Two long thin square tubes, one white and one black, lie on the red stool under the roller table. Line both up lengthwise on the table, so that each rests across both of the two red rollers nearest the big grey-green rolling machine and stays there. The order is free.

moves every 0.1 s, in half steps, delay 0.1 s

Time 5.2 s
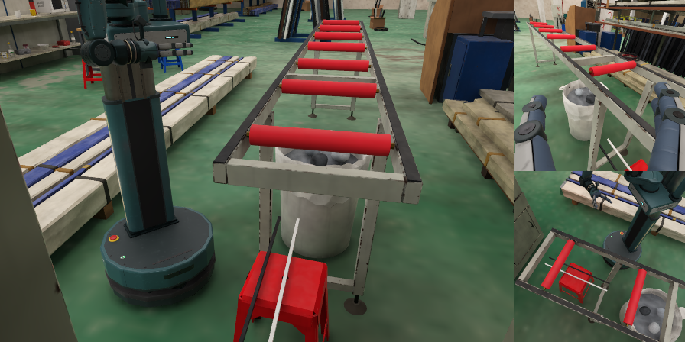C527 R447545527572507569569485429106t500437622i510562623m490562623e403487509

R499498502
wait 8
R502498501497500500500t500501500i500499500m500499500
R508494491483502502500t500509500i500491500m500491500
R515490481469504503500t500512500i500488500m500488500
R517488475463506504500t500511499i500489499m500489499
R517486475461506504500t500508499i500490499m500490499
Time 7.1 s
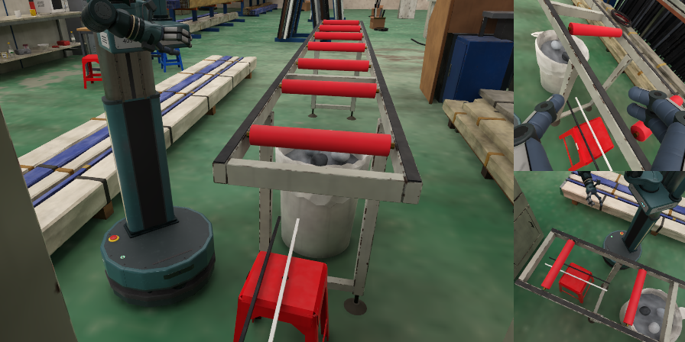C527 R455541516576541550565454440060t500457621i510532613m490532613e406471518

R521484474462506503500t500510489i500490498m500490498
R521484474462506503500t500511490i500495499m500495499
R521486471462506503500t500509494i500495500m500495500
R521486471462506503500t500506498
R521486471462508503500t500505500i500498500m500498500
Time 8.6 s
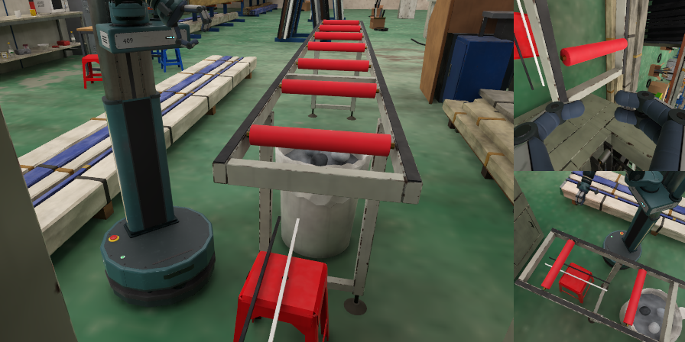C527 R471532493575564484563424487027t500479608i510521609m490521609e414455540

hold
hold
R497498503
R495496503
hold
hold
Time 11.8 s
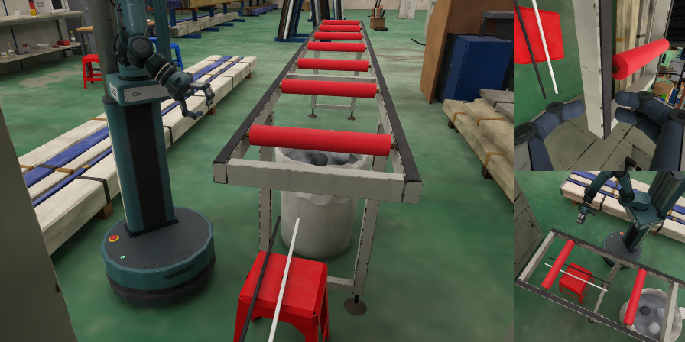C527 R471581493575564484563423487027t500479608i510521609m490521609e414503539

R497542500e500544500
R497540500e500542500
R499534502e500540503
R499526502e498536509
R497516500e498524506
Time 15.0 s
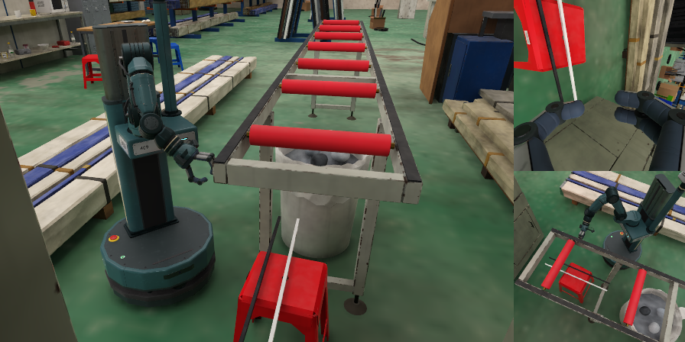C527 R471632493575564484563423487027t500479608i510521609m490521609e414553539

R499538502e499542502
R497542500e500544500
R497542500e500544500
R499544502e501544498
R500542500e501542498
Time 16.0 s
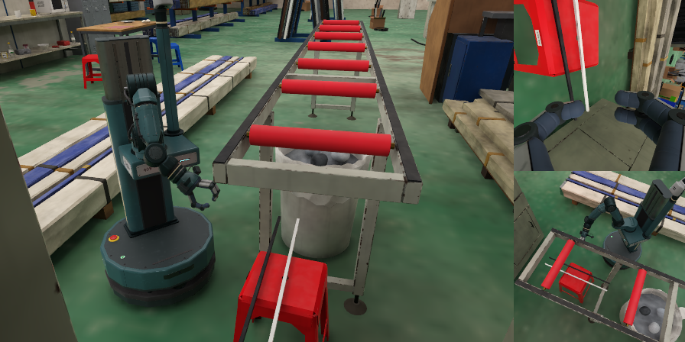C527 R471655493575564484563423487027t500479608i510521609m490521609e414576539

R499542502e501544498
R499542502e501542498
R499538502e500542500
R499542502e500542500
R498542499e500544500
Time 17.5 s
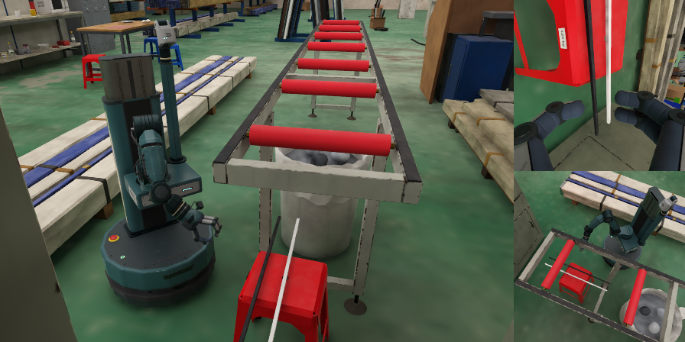C527 R471688493575564484563423487027t500479608i510521609m490521609e414610540

R499512502e500512500
hold
hold
hold
R511516499504500514500
R524534496506500528500
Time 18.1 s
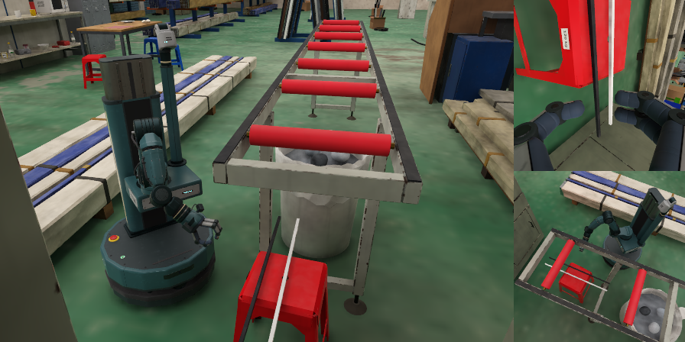C527 R471690493575564484563423487027t500479608i510521609m490521609e414613540

R533542494507502536500
R533542494507502536500
R538540497507502536500
R541540500507502536500
R546540504507502536500
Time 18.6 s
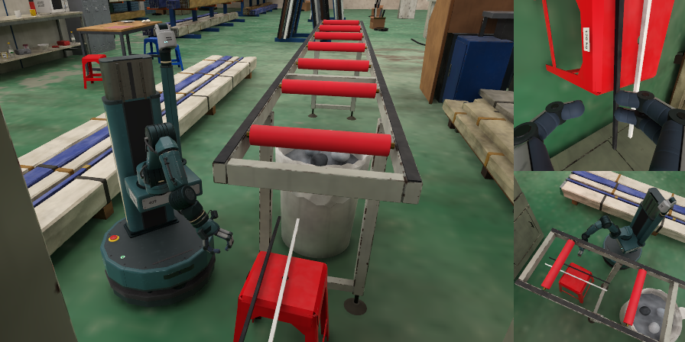C527 R479701492552585489583447482027t500479608i510521609m490521609e426617538

R552542509506502533500
R567544518501504527500
R583544528497504523500
R589542533495504519500
R584538532495504516500
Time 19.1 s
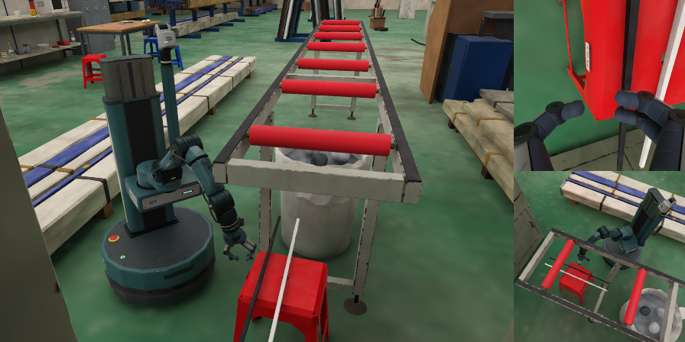C527 R495712496526596491594472479027t500479608i510521609m490521609e448628538

R566536520
R546534509
R523522500500500500500
R507506501
hold
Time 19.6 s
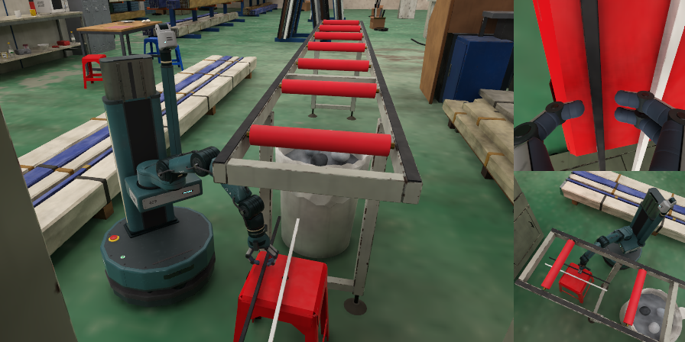C527 R511722500518598489595480478027t500479608i510521609m490521609e461641541

hold
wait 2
R498498499
R500498497
hold
hold
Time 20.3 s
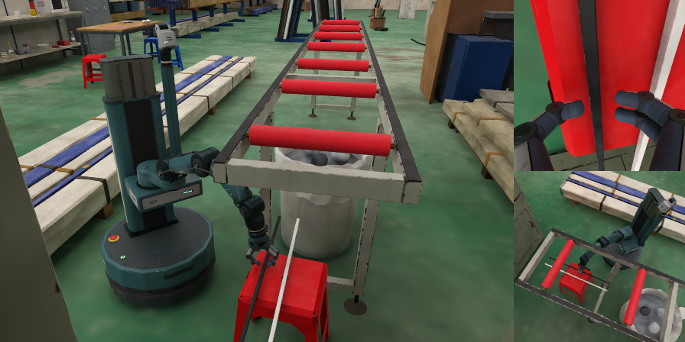C527 R511722500518598489595480478027t500479608i510521609m490521609e461642540

hold
R497500500
R497506500
R497510500
R499510502
R499510502
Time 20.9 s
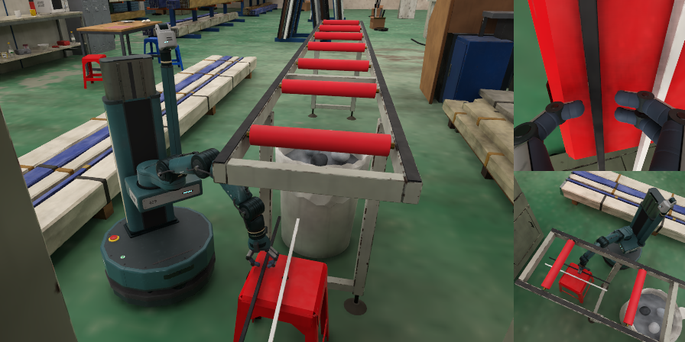C527 R511723500518598489595479478027t500479608i510521609m490521609e461642540

R499510502
R497510500
R497508500
R500508500
R500510500
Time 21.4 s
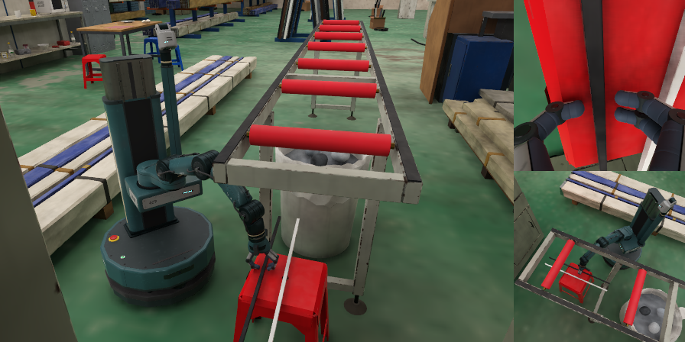C527 R511726500518598489595479478027t500479608i510521609m490521609e462644540

R499512502
R499498502t500499501
Rt500498502
R500496500t500498502
hold
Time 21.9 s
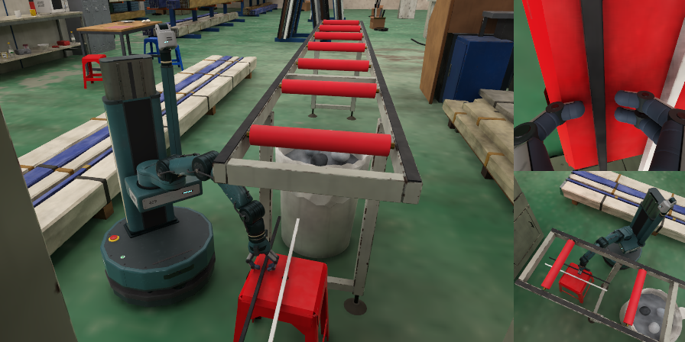C527 R511726500518598489595480478027t500479608i510521609m490521609e462644540

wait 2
R497500500t500505500i500495500m500495500
R497502500
R499504502i500495500m500495500
R500504500t500502500i500495500m500495500
R500504500t500502500i500495500m500495500
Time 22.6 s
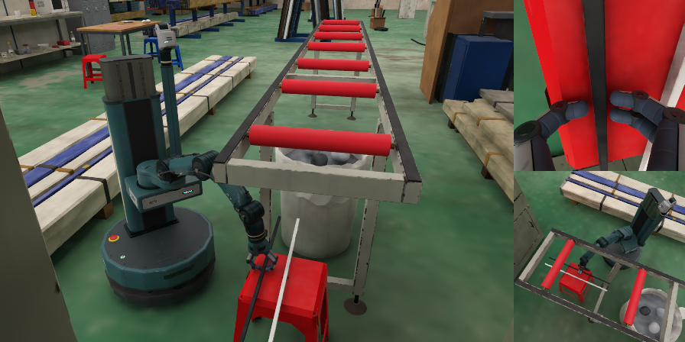C527 R511727500518598489595480478018t500483608i510516609m490516609e462644539

R500506500t500503501i500495500m500495500
Rt500503501i500495500m500495500
Rt500504501i500495500m500495500
Rt500504501i500495500m500495500
R502504501t500502499i500497498m500497498
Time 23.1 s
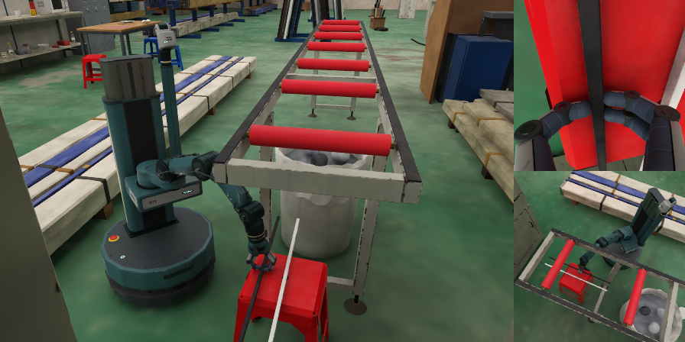C527 R511727500518598489595480478009t500486608i510509610m490510610e462645539

Rt500509494i500492494m500492494
Rt500515490i500487491m500487491
R500500500t500517489i500486491m500486491
R498484499t500517489i500485492m500485492
R496466492500500497500t500518488
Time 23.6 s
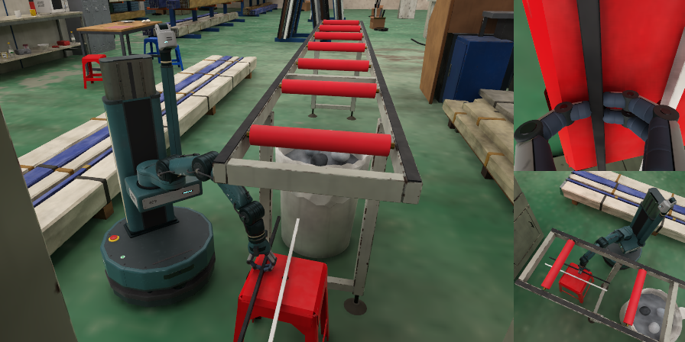C527 R511727500518598489595480478007t500487607i510508608m490508608e462645539

R489458466498500493500i500485491m500485491
R480462435498498490500i500485490
R472476413497498487500
R467486404497498485500
R456488405495500483500
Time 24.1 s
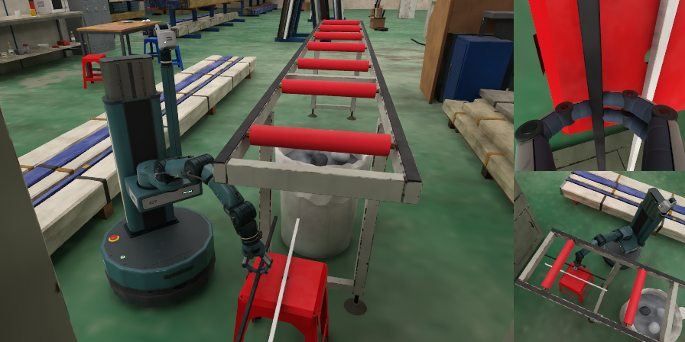C527 R506719482527595487593471480006t500487608i510508609m490508609e454646530

R443484415495500481500
R427478447496498479500
R416476476495498478500
R409470504494500479500
R406462521495502481500
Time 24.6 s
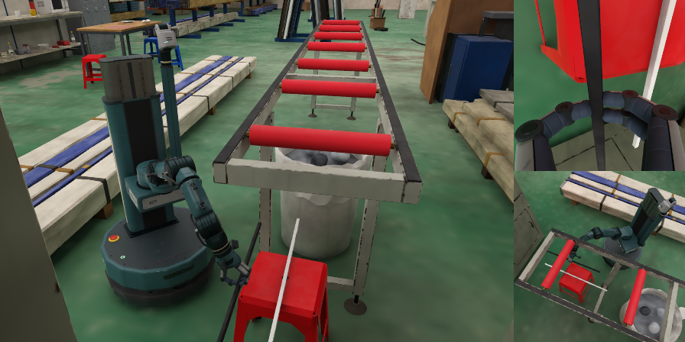C527 R490714470543589484587455482006t500487608i510508609m490508609e441641523

R417446533497500482500
R435428540497500482500
R462414541497498482500
R485404537497498482500
R501400534499498486500
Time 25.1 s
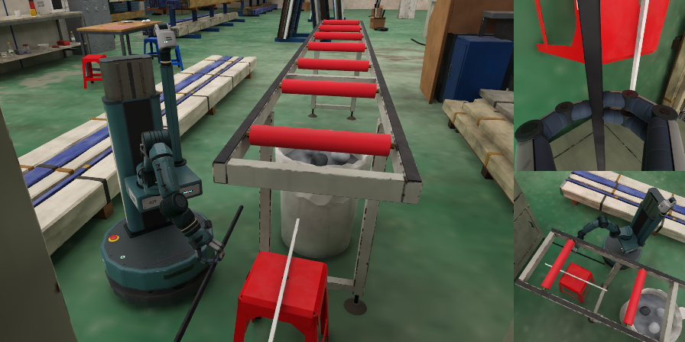C527 R473696478557579480578440484006t500487608i510508609m490508609e422620532

R505398535500498487500
R505398535499500489500
R506396533497500487500t500518485
R506398533497500487500
R505398532499498489500e490484551
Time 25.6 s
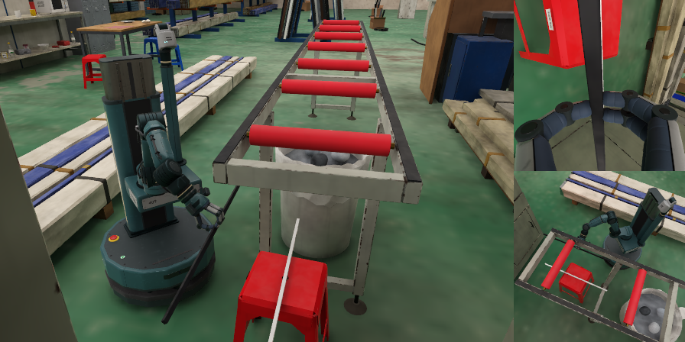C527 R475669487566572478570431485006t500487608i510508609m490508609e415610547

R505398532499498489500
R506400531497500487500
R504410527498500490500
R502424523499500492500
R500452516499500494500
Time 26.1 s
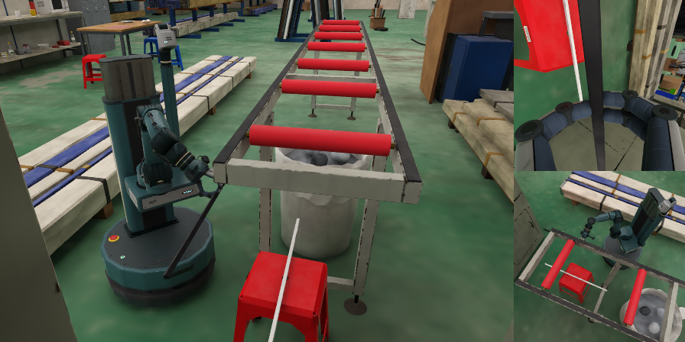C527 R476643495572565477564424486006t500487608i510508609m490508609e412607560

R499480507
hold
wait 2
R497496500
R497488500e500490500
R499478502e500480500
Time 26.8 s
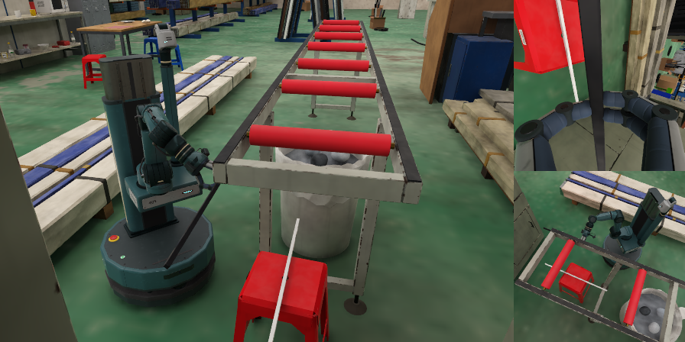C527 R477639496574564477562423486006t500487608i510508609m490508609e411607561

R499468502e500468500
R498462499e501462498
R498454499e501458498
R499446502e501458498
R499448502e500458500
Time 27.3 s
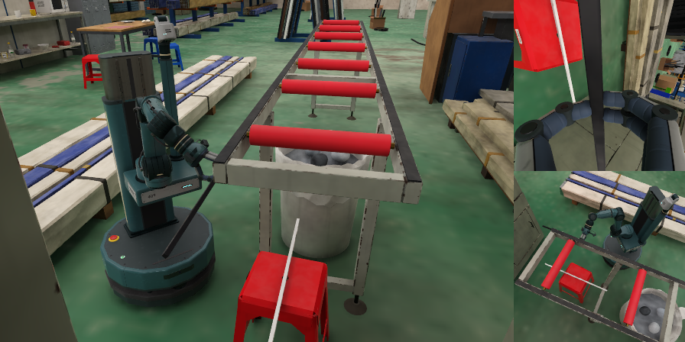C527 R477630496574564477562423486006t500487608i510508609m490508609e411599561

R497452500e500458500
R497456500e500458500
R497456500e500458500
R499458502e500458500
R497456500e500458500
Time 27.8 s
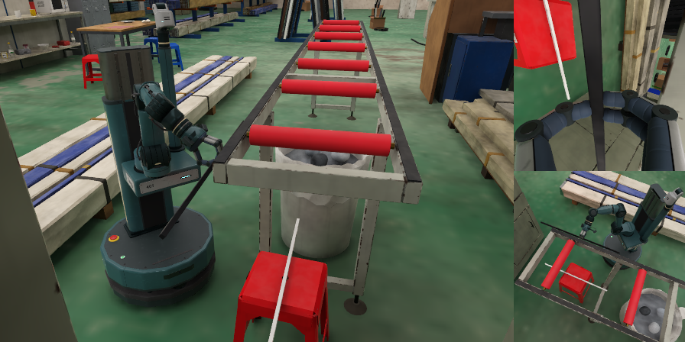C527 R477618496574564477562423486006t500487608i510508609m490508609e411587561

R497458500e500458500
R497456500e500458500
R499458502e500458500
R499456502e500458500
R497458500e500458500
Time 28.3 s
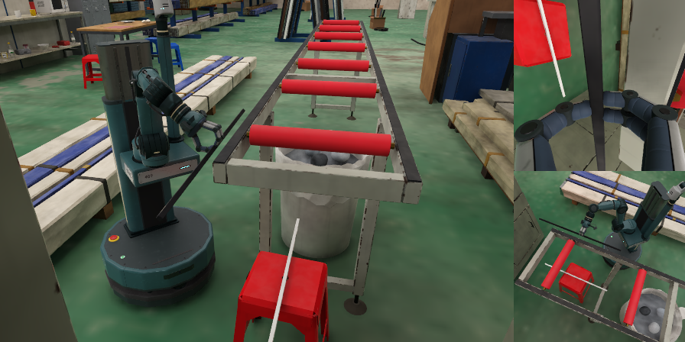C527 R477607496574564477562423486006t500487608i510508609m490508609e411576561

R497456500e500458500
R497454500e500458500
R497456500e500458500
R497458500i500486491e500458500
R499456502e500458500
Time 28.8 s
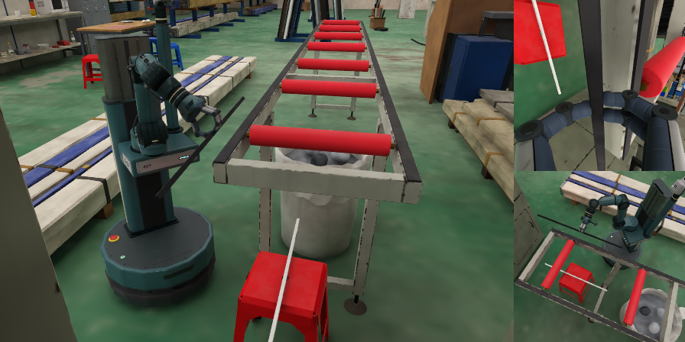C527 R477595496574564477562423486006t500487608i510508609m490508609e411565561

R499456502e500458500
R496458502e500458500
R496458502e500458500
R497456500e500458500
R497456500e501458498
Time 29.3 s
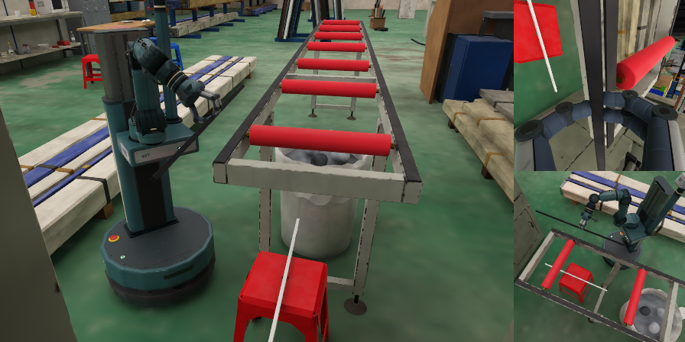C527 R477584496574564477562423486006t500487608i510508609m490508609e411553561

R497460500e500458500
R497466500e500458500
R497476500e500466500
R497486500e500482500
hold
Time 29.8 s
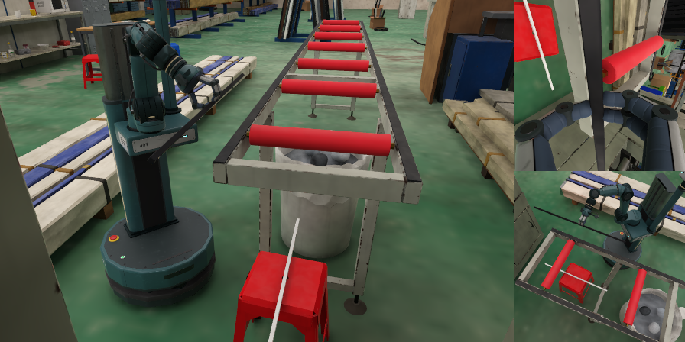C527 R477575496574564477562423486006t500487608i510508609m490508609e411543561

hold
R518496519
R541496538499500502500
R563498556499500504500
R575498566501500506500
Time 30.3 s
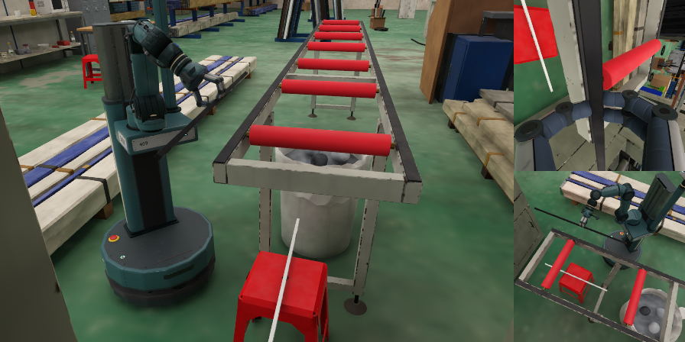C527 R481575500573564477563423487006t500487608i510508609m490508609e413542564

R581496571502500504500
R584496571502500504500
R584496571501500506500
R583496572501500506500
R583496572502500504500
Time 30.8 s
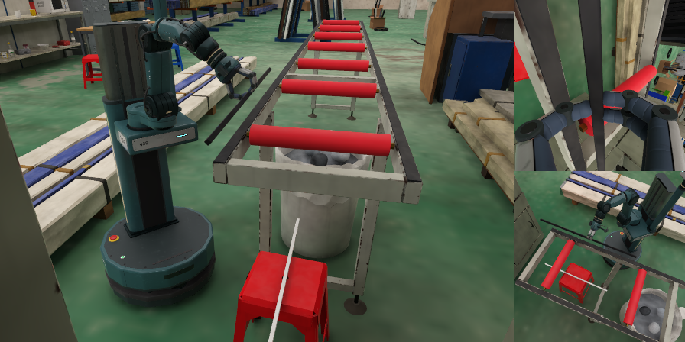C527 R503575518570568478567427486006t500487608i510508609m490508609e423542571

R585498574502498504500
R585498574501498506500
R583496572501500506500
R583498572501500506500
R584502568501500506500
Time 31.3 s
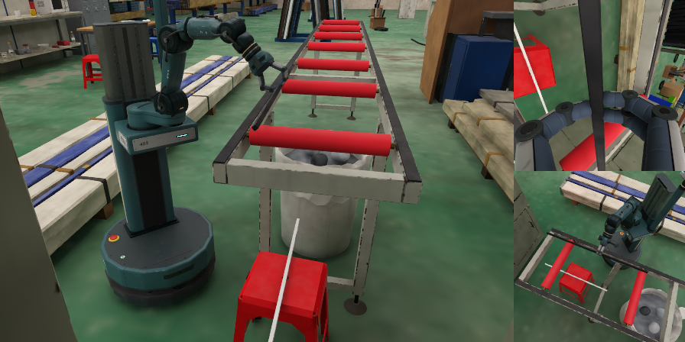C527 R526574537566572479571431485006t500487608i510508609m490508609e439544576

R583516554
R578532537
R559538519
R537534505
R516524500
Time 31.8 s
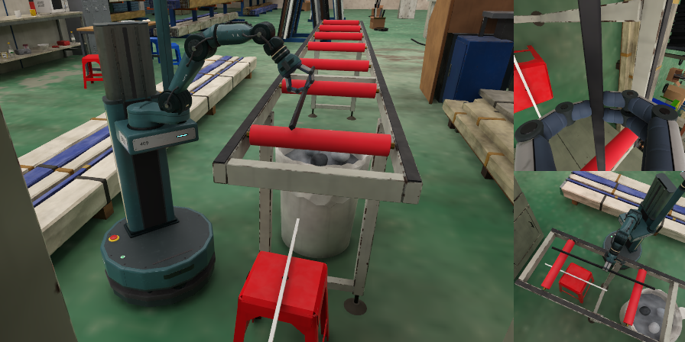C527 R548581550564574479573433485006t500487608i510508609m490508609e457551579

R501514498
R496508499
R496506499
hold
R497502500
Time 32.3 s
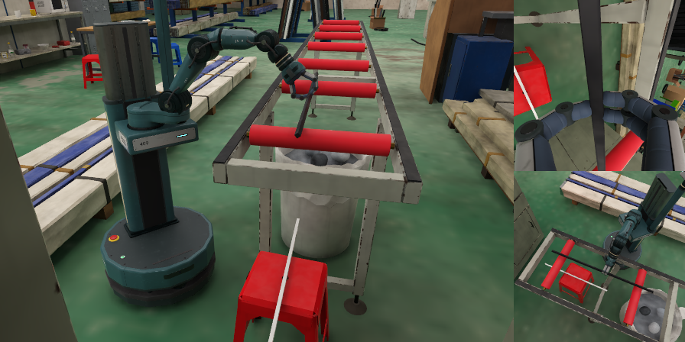C527 R550585550564574479572433485006t500487608i510508609m490508609e459552579

hold
hold
R497498500
hold
Rt500518484i500486492m500486492
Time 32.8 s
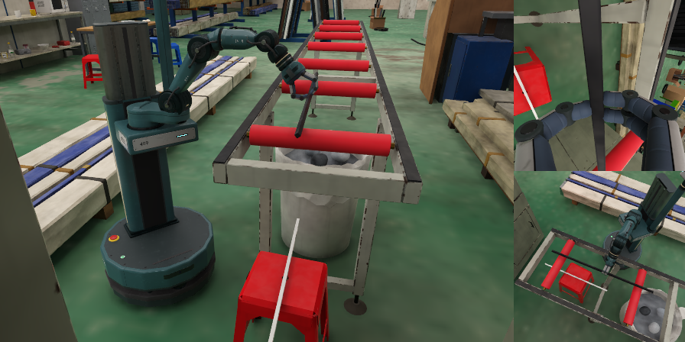C527 R550585550564574479573433485006t500487608i510508609m490508609e459552579

hold
hold
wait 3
Rt500514490i500489494m500489494
Rt500504498i500497499m500497499
Rt500499500i500501500m500501500
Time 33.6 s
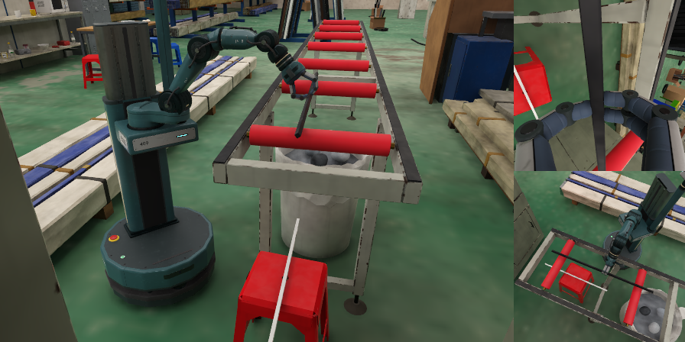C527 R550585550564574479573433485006t500487608i510508609m490508610e459552579

Rt500498500i500502500m500502500
Rt500497500i500503500m500503500
Rt500496500i500505500m500505500
Rt500488501i500513499m500513499
Rt500491501
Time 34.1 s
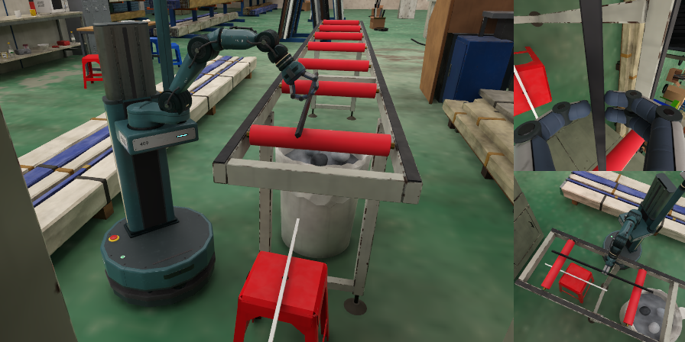C527 R550585549564574479573433485013t500484608i510512610m490512610e459552579

Rm500508499
Rt500499500i500503500
Rt500500499m500501500
hold
R493494502
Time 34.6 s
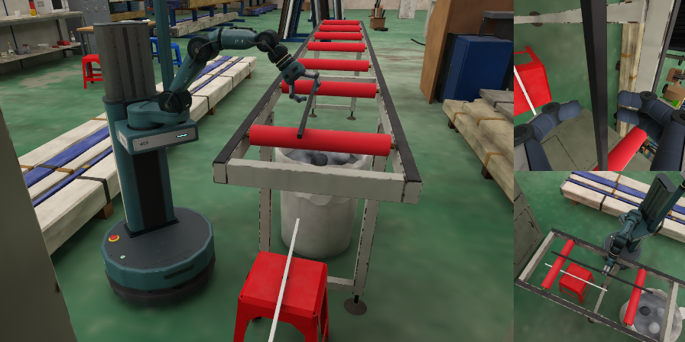C527 R550585550564574479573433485033t500475608i510523609m490523609e459552579

R485482506
R471468507
R450454498
R433452484t500501500
R422468463501500498500
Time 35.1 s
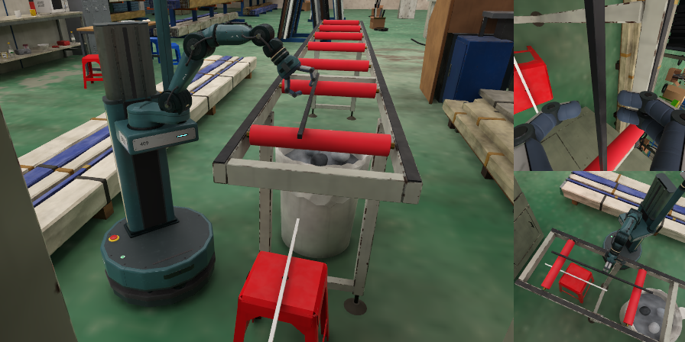C527 R545579550564574479572433485033t500476608i510523609m490523609e454549580

R417486443502498494500
R415496434502498494500
R415498434501498496500
R416500435501498496500t500502499i500498499m500498499
R416500435501498496500t500500501i500499500m500499500
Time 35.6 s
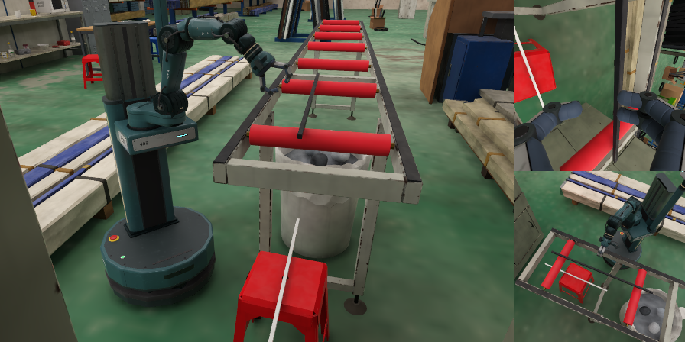C527 R523575536567571480570430485032t500476608i510523609m490523609e435543575

R416498435501498496500t500503499i500498499m500498499
R418498433501498496500t500499500i500500501m500500501
R418500433501498496500t500502500i500498500m500498500
R418500433501500496500t500499500i500500501m500500501
R416498435501500496500t500502500i500498500m500498500
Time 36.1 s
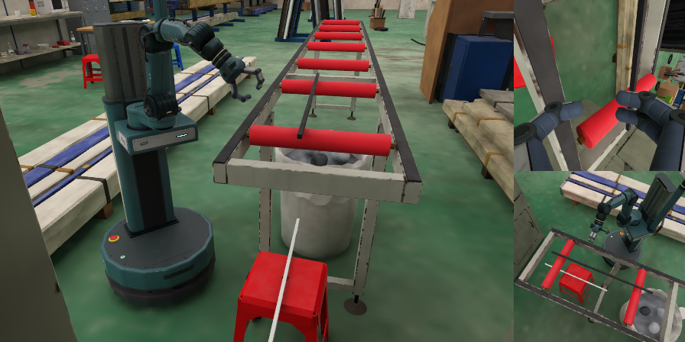C527 R502575518571568482567427486029t500478608i510521609m490522609e421542568

R418498436501498496500t500500501i500499500m500499500
R419500437501498496500i500500499
R427500441501498496500i500501500
R441498452
R457498468500500497500
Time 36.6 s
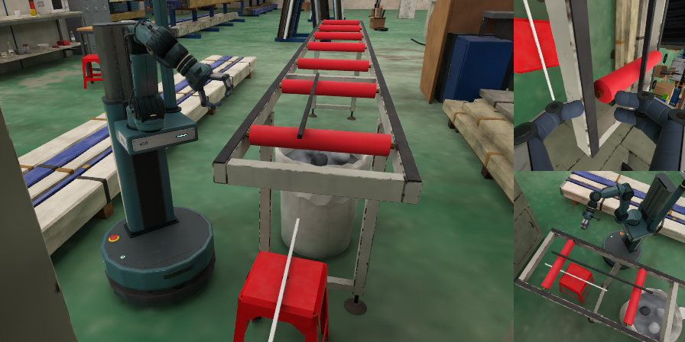C527 R481575501574565484564424486028t500478609i510521609m490520609e411542560

R477498484
hold
R497500500
hold
hold
R499504502e509506502
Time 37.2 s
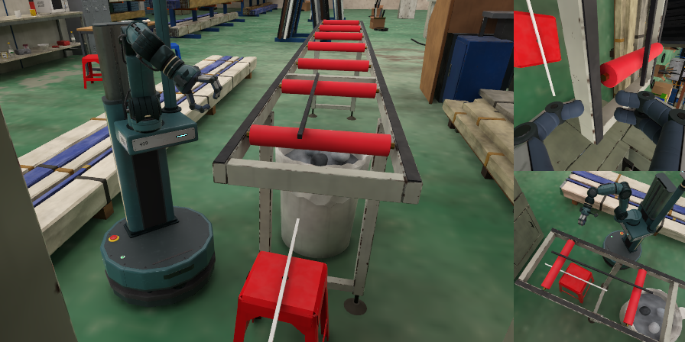C527 R476575496575564484563423486028t500478609i510521609m490520609e409542558

R499512502e509516502
R499524502e503526500
R497532500e501534498
R497540500e500540500
R499548502e500542500
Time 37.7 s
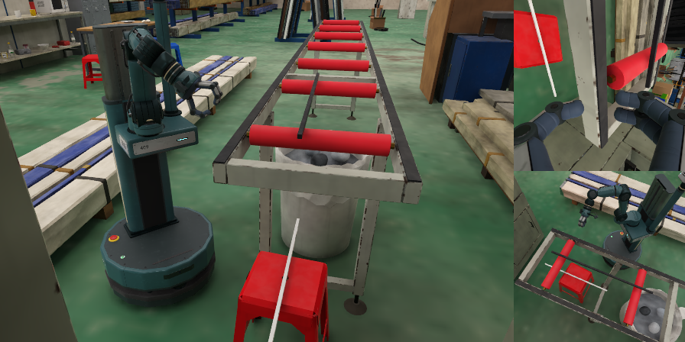C527 R476581496575564484563424486028t500478609i510521609m490520609e410547558

R499550502e500542500
R499544502e500542500
R497542503e500542500
R496540502e501542498
R497540500e501542498
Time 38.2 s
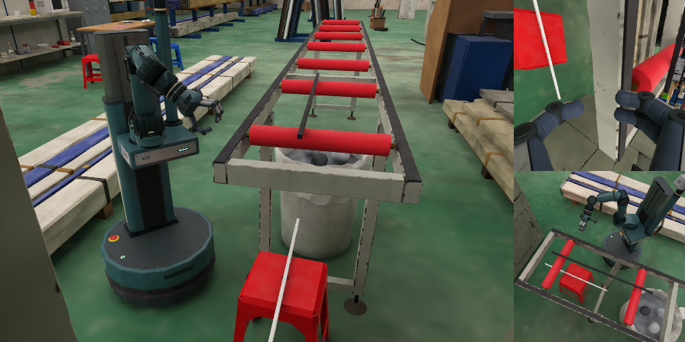C527 R476595496575564484563424486028t500478609i510521609m490520609e410561558

R497540500e501542498
R497538500e501542498
R499540502e501542498
R499540502e500542497
R497542500e500542497
